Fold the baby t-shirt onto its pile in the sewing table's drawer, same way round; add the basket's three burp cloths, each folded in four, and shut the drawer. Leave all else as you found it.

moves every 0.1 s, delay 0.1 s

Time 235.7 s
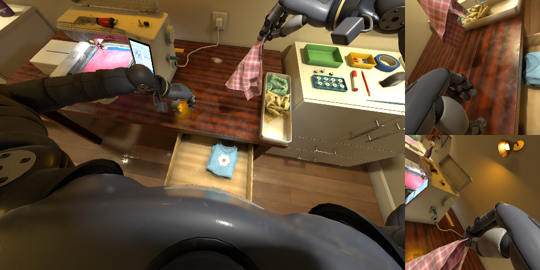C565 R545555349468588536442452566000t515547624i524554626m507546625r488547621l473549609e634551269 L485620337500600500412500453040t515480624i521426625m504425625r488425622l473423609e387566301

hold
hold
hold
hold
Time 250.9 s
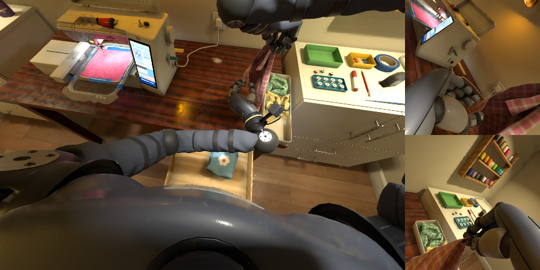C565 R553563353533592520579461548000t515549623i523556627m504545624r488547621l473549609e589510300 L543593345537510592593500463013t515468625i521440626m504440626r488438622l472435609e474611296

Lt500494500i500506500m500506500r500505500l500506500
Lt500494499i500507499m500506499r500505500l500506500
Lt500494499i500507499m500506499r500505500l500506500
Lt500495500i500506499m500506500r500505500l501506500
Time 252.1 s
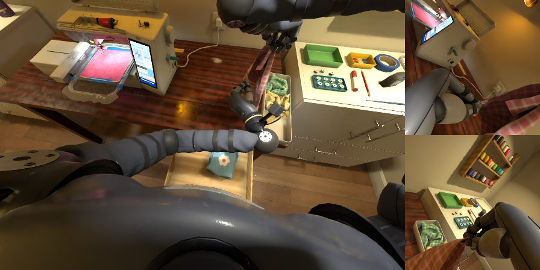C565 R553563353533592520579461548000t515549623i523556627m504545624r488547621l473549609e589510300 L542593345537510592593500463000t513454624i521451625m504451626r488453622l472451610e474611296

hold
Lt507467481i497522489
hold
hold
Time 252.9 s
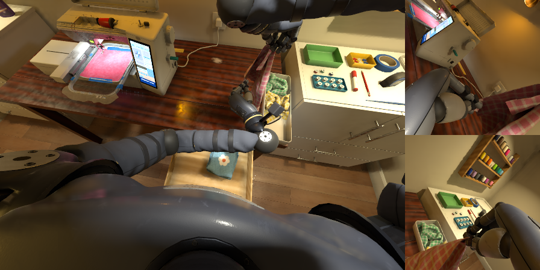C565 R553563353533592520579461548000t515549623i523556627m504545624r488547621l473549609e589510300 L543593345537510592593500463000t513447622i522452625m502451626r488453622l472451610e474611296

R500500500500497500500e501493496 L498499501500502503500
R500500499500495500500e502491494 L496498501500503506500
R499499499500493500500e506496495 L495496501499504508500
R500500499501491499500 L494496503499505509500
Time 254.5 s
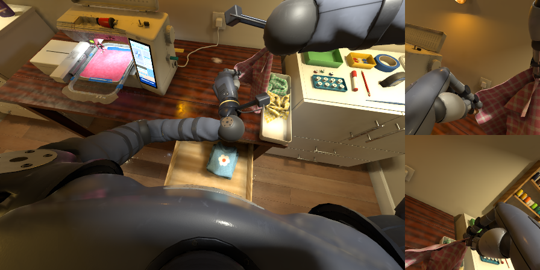C565 R553564353518591538539458582000t514549623i523555627m504545624r488547621l473549609e608509288 L534586349551541576560546435000t512445621i522452625m502452626r488453622l472451610e451609304

R501500499501489500500 L494493503500507512500
R501501499501489500500 L495493503500507511500
R501501500501490500500 L495494503500508510500
R501501500501491500500 L495494503500509510500
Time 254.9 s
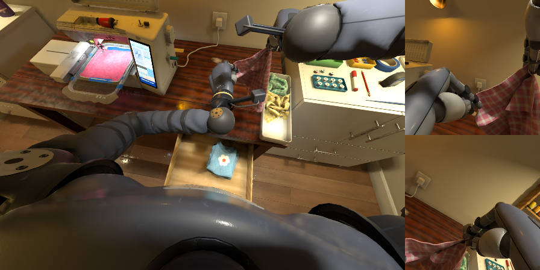C565 R553564352511590542524456587000t514549623i523555627m504545624r488547621l473549609e615511282 L531584350551550570543555428000t512444621i522452625m502452626r488453622l472451610e444604309

R500501499501491500500 L495493503501509510500
R500501499502491500500 L495492503501509510500
R501501500502492500500 L495493503501510510500e480482510
R501501500501492501500 L495493503501510509500e479481510
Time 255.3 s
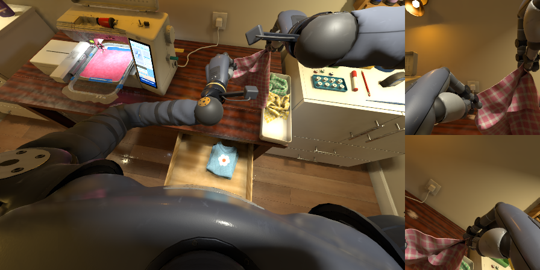C565 R553564353506589545512454588000t514549623i523555627m504545624r488547621l473549609e620514278 L529581351552558563524561424000t512444621i522452625m502452626r488453622l472451610e436599313

R500501499501491501500 L495493503501509509500e481482508
R500502499501491500500 L495493503501509510500
R501502499501492500500 L496492503501510510500
R501502499501492500500 L496492503500510509500
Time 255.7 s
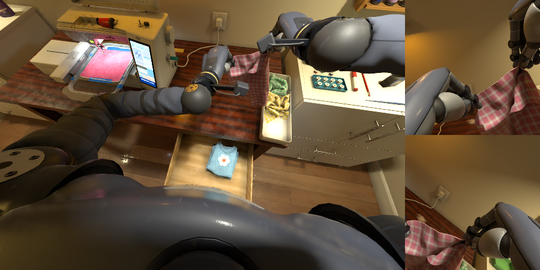C565 R553565352499588547500453588000t514549623i523555627m504545624r488547621l473549609e625517274 L527578352552565556503564423000t512444621i522452625m502452626r488453622l472451610e427591317

R500501499502491500500 L496492503500509509500
R500501499502491501500e507504489 L496492503501509510500
R501501499501492501500 L496492503501510510500
R501501499501492500500 L496492503501510509500
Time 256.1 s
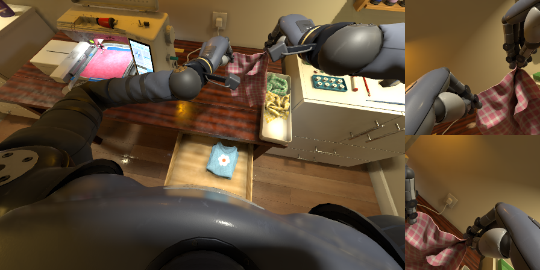C565 R553566352493587548489451587000t514549623i523554627m504545624r488547621l473549609e629519269 L525575353549572549482563425000t512444621i522452625m502452626r488453622l472451610e420582319

R500502499501491500500 L496492503501509509500
R500502500502491500500 L496492503501509510500
R501502500502492501500 L497491503501510510500e488472504
R500502499501492501500 L497491503501510510500e490473503
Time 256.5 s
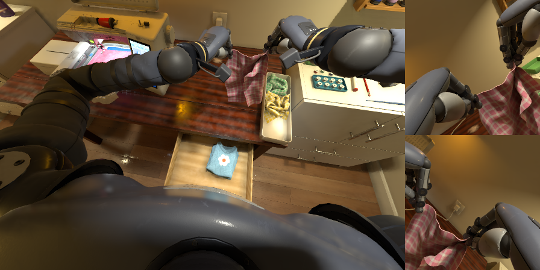C565 R553567352487586549478449583000t514549623i523554627m504545624r488547621l473549609e632522265 L523572354545578543462560430000t512444621i522452625m502452626r488453622l472451610e415572321

R500502499501491500500 L497492503501509510500
R500501499501492500500t506532481 L497492502500508508500
R501501499501494500500 L498493502500507506500
R500501499501496500500 L498495501501505505500
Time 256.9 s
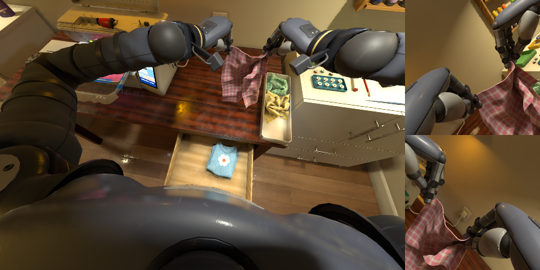C565 R553568352481586548468448579000t514549623i523554626m504545624r488547621l473549609e634524262 L522569355539584538445555437000t512444621i522452625m502452626r488453622l472451610e411562322

R500501500500497501500 L499497501500503504500
R500500500
R500500500500499500500 L500499500
hold
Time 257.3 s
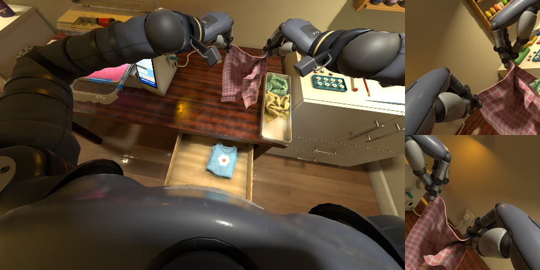C565 R553568351478585547465448578000t514549623i523554626m504545624r488547621l473549609e635525261 L522568356537585537440552439000t512444621i522452625m502452626r488453622l472451610e410559322

hold
hold
hold
hold
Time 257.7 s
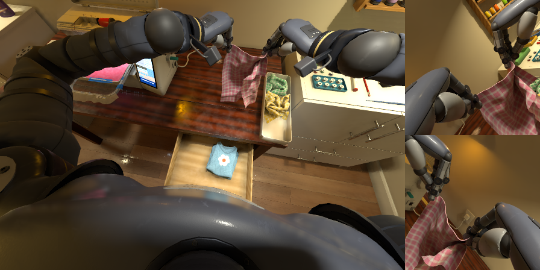C565 R553568351478585547465448578000t514549623i523554626m504545624r488547621l473549609e635525261 L522568356537585537440552439000t512444621i522452625m502452626r488453622l472451610e410559322

hold
R497503499t505529483i496479490m501495496r500502500l499501501 L500499500
R494507499t503509494i498494496m500507501r499509501l497509502 L500498500
R493509500t501483501i498512500m499517503r499519501l499517501 L500497500
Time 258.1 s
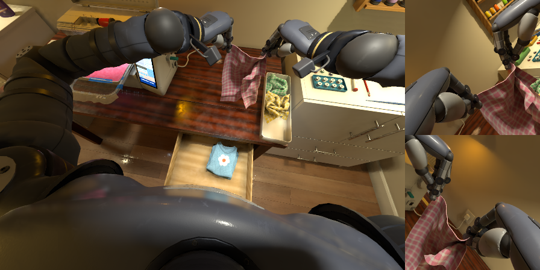C565 R552569351478585547465448578000t514549623i523554626m504546624r488548621l472550610e635525261 L522567356537585537440552439000t512444621i522452625m502452626r488453622l472451610e410559322

R493508500t501476502i498518500m499527504r500521500l501525500 L500497500
R493508500t501471503i498516499m499522502r501514500l502517499 L500497500
R493508499t500481501i499509499m501511499r501509499 L500497499
R493508499t500492500i499502499 L500497499
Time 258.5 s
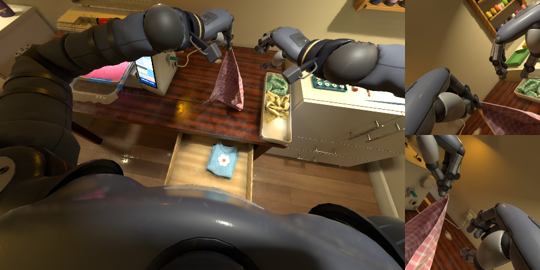C565 R549573351478585547465448578031t515525625i521572626m503571626r488570622l472574610e634528265 L522566356537585537440552439000t512444621i522452625m502452626r488453622l472451610e410558323

R494508500t500498500i500499500l500500499 L500497500
R496505500
hold
hold
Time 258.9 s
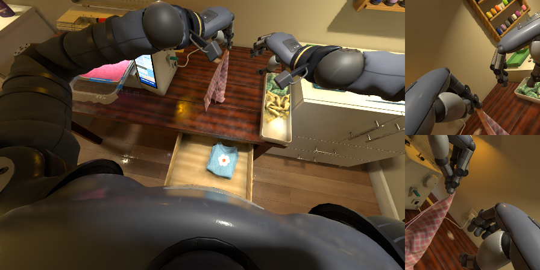C565 R547575351478585547465448578037t515521624i521572625m504572625r488573621l472574609e633530267 L522565356537585537440552439000t512444621i522452625m502452626r488453622l472451610e410557323

hold
R504500496501500500500 L500498499
R509500491501499501500 L499495500
R514500486502498501500 L499492500
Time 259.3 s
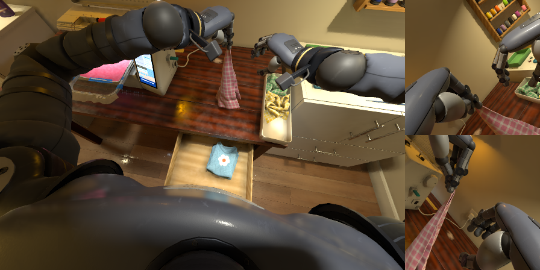C565 R548575350478585548465447577036t515521624i521572626m504572625r488573621l472575609e634530266 L522565355537585537440552439000t512444621i522452625m502452626r488453622l472451610e411557323

R517500483503498501500 L499491499
R517501481502500505500 L499493499
R515502482502502508500 L499495500
R512504485502505510500 L500496501
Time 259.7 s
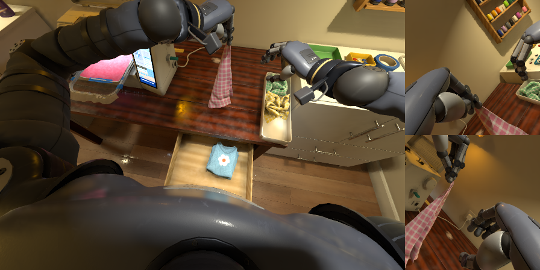C565 R555576343473582551467443575036t515521624i521572626m504572625r488573621l472575609e639536254 L521561356537585537440552439000t512444621i522452625m502452626r488453622l472451610e410555323

R509507488501506512500 L500497501
R508509490500507512500 L500498500
R507510490500507512500 L500498500
R506512491500507512500 L500498499
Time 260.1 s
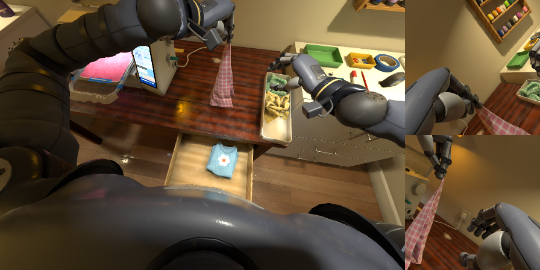C565 R559578338464576555485437577036t515521624i521572626m504572625r488573621l472575609e642545244 L521560356537585537440552439000t512444621i522452625m502452626r488453622l472451610e410555323

R506513492501507512500 L500498499
R506514493501507512500 L500498500
R505515493500507512500
R504515493500507512500
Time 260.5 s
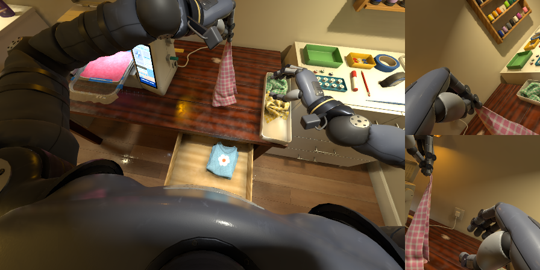C565 R562584334457568560505436577036t515521624i521572626m504572625r488573621l472575609e643551239 L521559356537585537440552439000t512444621i522452625m502452626r488453622l472451610e411554323

R503514494501508512500e500506502 L500499500
R502514494501508512500
R501513495500507512500 L500499500
R500513495499506512500
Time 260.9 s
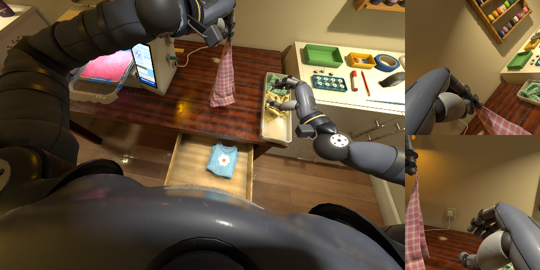C565 R563590332453559566526438574036t515521624i521572626m504572625r488573621l472575609e643554239 L521559356537585537440552439000t512444621i522452625m502452626r488453622l472451610e411554323

R500512495499506512500 L500499499
R499511496498505512500
R499511496497503512500 L500498500
R500511496496503513500
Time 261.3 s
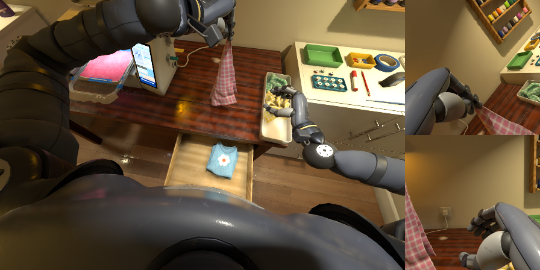C565 R562595330447551568543447573036t515521624i521572626m504572625r488573621l472575609e642558241 L521559356537585537440552439000t512444621i522452625m502452626r488453622l472451610e411554323

R499510497496503513500
R498510497496503513500
R498510497496503513500 L499499500
R498510497496503512500
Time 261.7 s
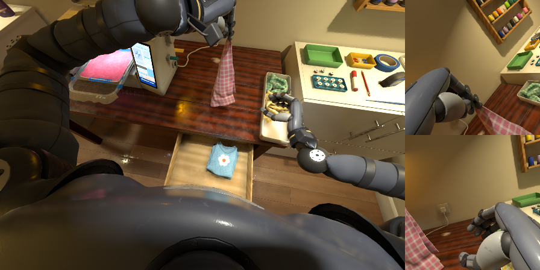C565 R562599328441544568556462573036t515521624i521572626m504572625r488573621l472575609e641561242 L521558356537585537440552439000t512444621i522452625m502452626r488453622l472451610e411554323

R497509497496503512500 L500498500
R496509497496502512500e496515496
R496509498497502512500e495525485
R496509498497503512500e493530481 L500499499
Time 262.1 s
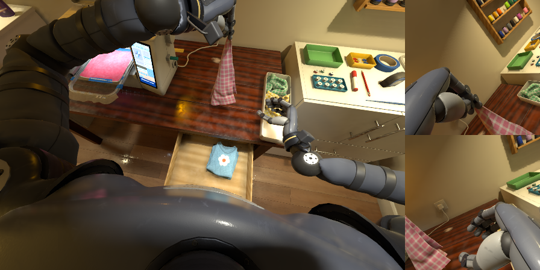C565 R560603327436536568564477573036t515521624i521572626m504572625r488573621l472575609e640566241 L521558356537585537440552439000t512444621i522452625m502452626r488453622l472451610e411553323

R496509498496503512500e491531479
R495509499496503511500e491529480
R496507499497502510500e489524484
R497505499498502508500e492517489
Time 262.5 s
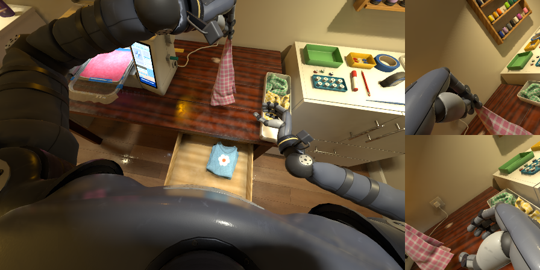C565 R558607327433528569570494571036t515521624i521572626m504572625r488573621l472575609e636579233 L521558356537585537440552439000t512444621i522452625m502452626r488453622l472451610e411553324

R497504500499502505500e495512494
R498502500500501503500e496507496 L500499500
R499501500e498503498
Re500501499
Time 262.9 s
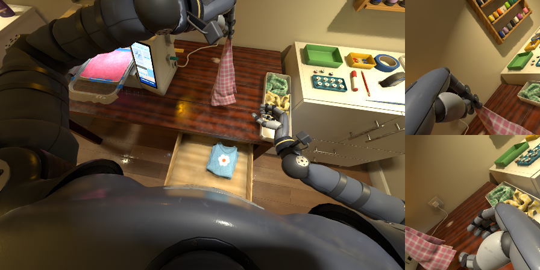C565 R557608326432524570572500570036t515521624i521572626m504572625r488573621l472575609e634585229 L521558356537585537440552439000t512444621i522452625m502452626r488453622l472451610e411553323

hold
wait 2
Rt500502500i500499500m500499500l500498500
R499501503499498500500t500504500i500498500r500498500
R497503507499496499500t500509498i500495499m500497499e498503501
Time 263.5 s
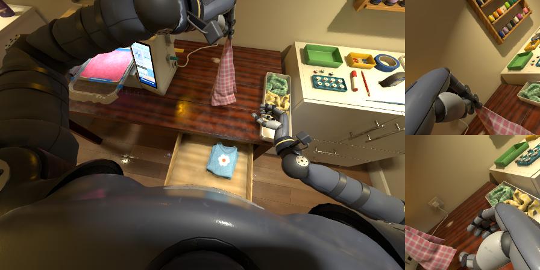C565 R557608327432525569571500570035t515522624i521572626m504572625r488573621l472574609e634585229 L521558356537585537440552439000t512444621i522452625m502452626r488453622l472451610e411553324

R495504510499495498500t500501500i500499500m500499500e496508501
R493505513499493498500e495509504
R491506517498491498500e495509508
R490508520498490498500e495508513
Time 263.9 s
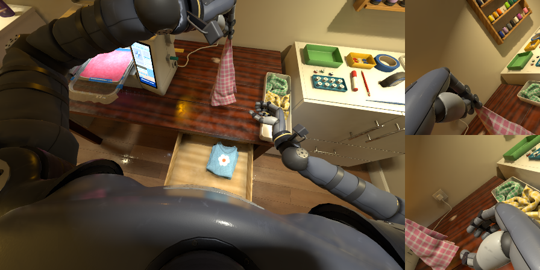C565 R554610332427528562564499577031t515525624i521570625m504571625r488571621l472573609e632588230 L521558356537585537440552439000t512444621i522452625m502452626r488453622l472451610e411553324

R490508522498489497500e496507516
R490507521498489497500e496505518
R491506518499490498500e497502518
R493505515499492498500e499499517
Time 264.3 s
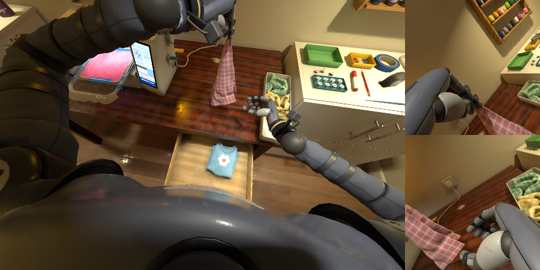C565 R549614340418532548551500586031t515524624i521570625m504571625r488571621l472573609e630591237 L521558356537585537440552439000t512444621i522452625m502452626r488453622l472451610e411553323

R495504511499494498500
R496502507499496499500
R498501503
hold
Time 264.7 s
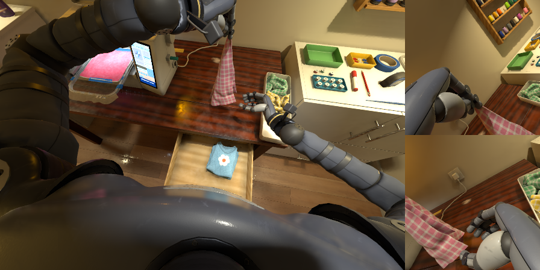C565 R547615345415534541543500590031t515524624i521570625m504571625r488571621l472573609e629590244 L521558356537585537440552439000t512444621i522452625m502452626r488453622l472451610e411553323

R500500500
hold
hold
R497502501
R493503503
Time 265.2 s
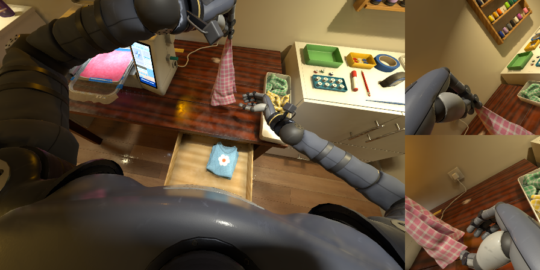C565 R546616345415534541544500590031t515524624i521570625m504571625r488571621l472573609e629590244 L521558356537585537440552439000t512444621i522452625m502452626r488453622l472451610e411553324

R489504505
R486505506
R485506507
R486505507
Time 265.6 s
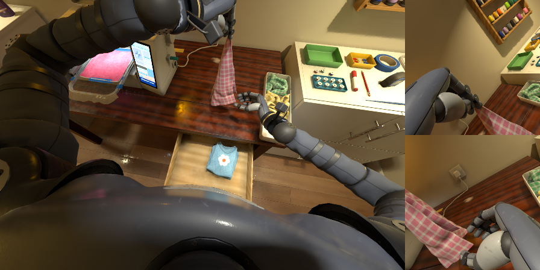C565 R541618347415534541544500590031t515524624i521570625m504571625r488571621l472573609e626594247 L521558356537585537440552439000t512444621i522452625m502452626r488453622l472451610e411553324

R489504505
R492503503
R496502502
hold
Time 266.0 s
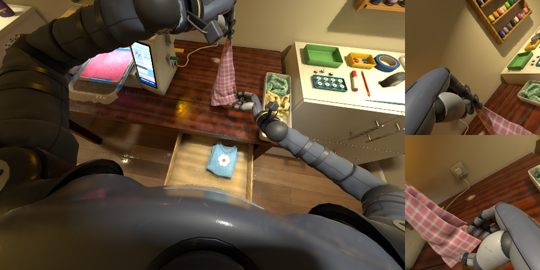C565 R537620349415534541544500590031t515524624i521570625m504571625r488571621l472573609e622597250 L521558356537585537440552439000t512444621i522452625m502452626r488453622l472451610e411553324

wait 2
Rt500505500i500495500m500495500r500496500l500495500
hold
Rt500505500i500494500m500495500r500496500l500495500
Rt500504500i500494500m500495500r500496500l500495500
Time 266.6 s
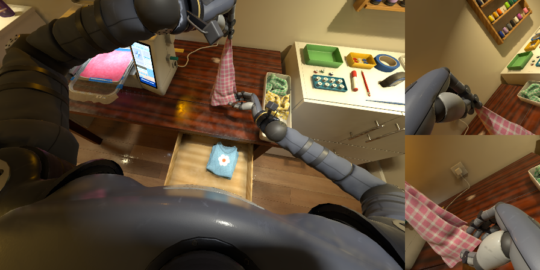C565 R537620349415534541544500590024t515527624i521567626m504567625r488568621l472569609e622598251 L521558356537585537440552439000t512444621i522452625m502452626r488453622l472451610e411553323

Rt500504500i500494500m500495500r500496500l500495500
Rt500504500i500494500m500495500r500496500l500495500
Rt500504500i500494500m500495500r500496500l500495500
Rt499504500i500494500m500495500r500496500l500495500
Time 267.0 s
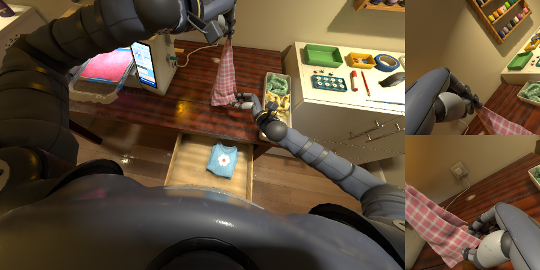C565 R537620349415534541544500590013t516532624i521559626m504561625r488563621l472563609e622598251 L521558356537585537440552439000t512444621i522452625m502452626r488453622l472451610e411553324

Rt499505500i500494500m500495500r500496500l500495500
Rt500505500i500494500m500495500r500496500l500495500
Rt500505500i500495499m500495500r500496500l501495500
Rt500505500i500494499m500494500r500496500l501495500
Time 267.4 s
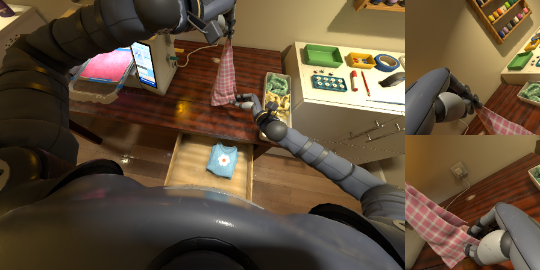C565 R537620349415534541544500590001t515538625i521553626m504555626r488558621l472557609e622598251 L521558356537585537440552439000t512444621i522452625m502452626r488453622l472451610e411553324

Rt500507500m500494500r500496500l500495500
Rt500508499m500495499r500496500l500495500
Rt501511497i499494498r500492500l500497500
Rt503526489i498486494m501493496
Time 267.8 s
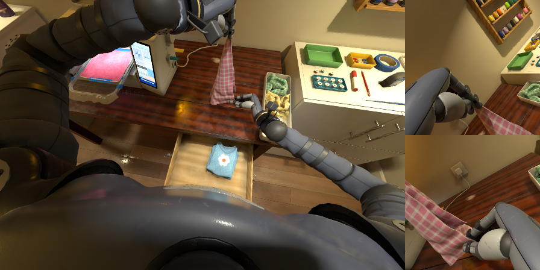C565 R537620349415534541544500590000t514538626i522551626m504550627r488553621l472550609e622598251 L521558356537585537440552439000t512444621i522452625m502452626r488453622l472451610e411553324

Rt505538480i497479490m501489494
Rt505541477i496477488m501488493
hold
hold
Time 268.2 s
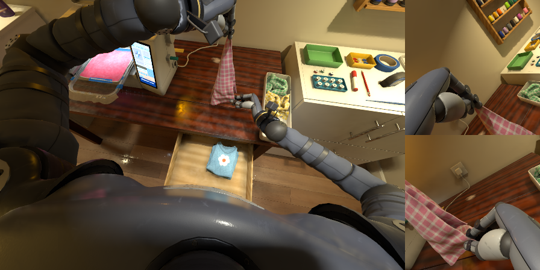C565 R537620349415534541544500590000t514542625i522550626m503548625r488547621l472549609e622598251 L521558356537585537440552439000t512444621i522452625m502452626r488453622l472451610e411553324

hold
Rt506537479
R500499500
R502496499500499498500
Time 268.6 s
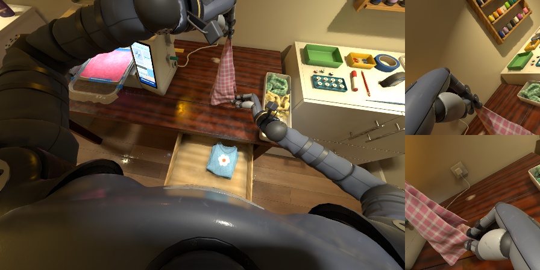C565 R537620349415534541544500590000t514543624i522551626m504548625r488547621l472549609e622598251 L521558356537585537440552439000t512444621i522452625m502452626r488453622l472451610e411553323

R504492499500498496500 L499500500
R508488499500498493500 L498500500
R510484498500498490500 L498500500
R512479497501497488500e519465509 L496500500501499500500
